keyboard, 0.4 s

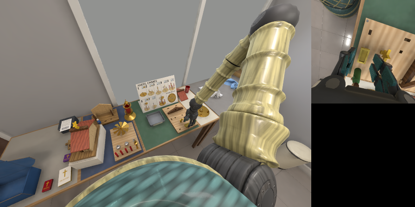R 284 763 512, 0 100 -1, -42 1 91, 50. Base. Camera 825, 0 72 70, 100 0 0

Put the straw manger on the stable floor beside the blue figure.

> a1 f29
